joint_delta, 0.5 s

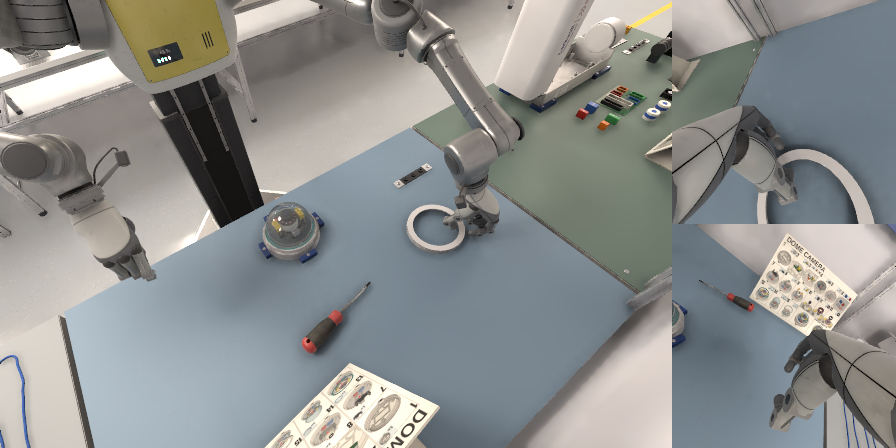R joints 98 82 -113 127 -133 48 -94, 515 -297 144, 0 0 -100, 100 0 0, 23, tips 15 23 122, 17 78 124, 7 47 80, -11 43 71. L joints 76 40 -101 35 -85 55 -120, 786 330 13, -21 -21 -96, -68 -67 30, 19, tips 16 -26 123, 18 -75 123, 7 -47 80, -11 -43 71. Torso joints 782. Base. Camera 1004 -172 705, -49 32 -81, 59 81 -4

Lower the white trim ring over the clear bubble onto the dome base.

Rt500500500m500500500r500500500 L500499500499500499500492t501494499i501505500m500500500r500500501 B500500500
